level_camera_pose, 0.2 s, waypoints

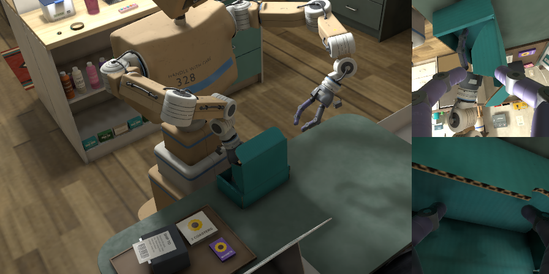R 47 1164 1159, 34 91 -22, 57 -1 82, 83, tips 0 -46 147, 0 54 148. L 231 1000 1238, -63 70 -32, 35 -12 -93, 30, tips 0 24 146, 0 -23 147. Base. Camera 1196, -6 64 77, 100 9 0
R512791540534591478557499582083t500500500i500500500 L558750560437570468535488407030t500500500i500500500 B500500500

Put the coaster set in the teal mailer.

R507780541533592478555500584050t500514498i500472497 L560753566437570466538490408033t500501501i500498500
